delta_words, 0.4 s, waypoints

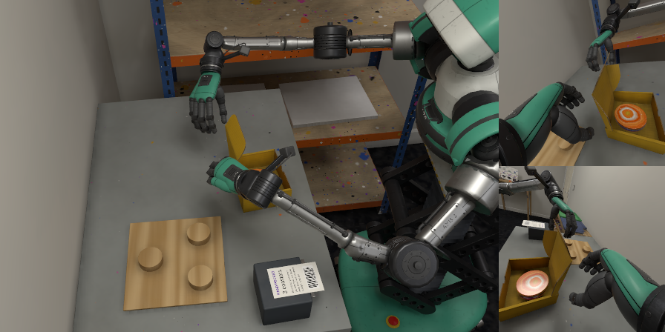R -84 903 1054, 22 90 -37, -40 -26 -88, 55, tips 15 12 125, 21 82 125, 4 82 126, -13 82 122, -27 84 109. L -33 905 844, 3 90 43, 76 26 -59, 55, tips 15 -11 124, 21 -82 125, 4 -82 125, -12 -82 122, -27 -85 110. Base. Camera 1068, 0 71 70, 100 0 0

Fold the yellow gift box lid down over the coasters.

R right 16 down 2 near 28 tipaway 1 ccw 3 tipright 3 close 1t500500500i500500501m500499500r500500499l500500500 L right 5 down 1 away 33 tipaway 1 cw 1 tipright 3t500500500i500500500m500500500r500501500 B500500500
